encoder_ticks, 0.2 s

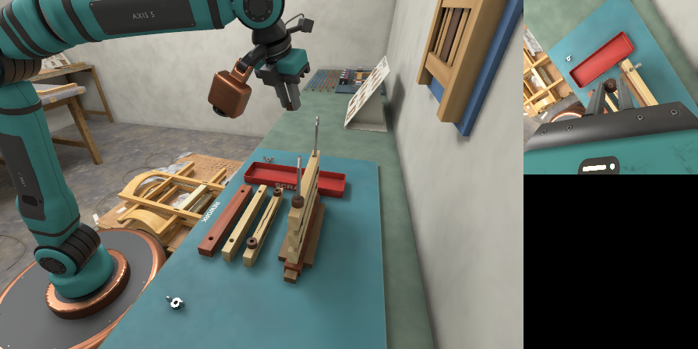R joints -16 7 81 19 78 125, 730 269 1087, 15 38 -91, 94 -35 0, 21. Camera 889 -302 1270, -33 78 -54, 93 36 -4
1864,2124,2968,2269,2934,3472,21

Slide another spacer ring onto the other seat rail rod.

1872,2165,2921,2271,2943,3467,0
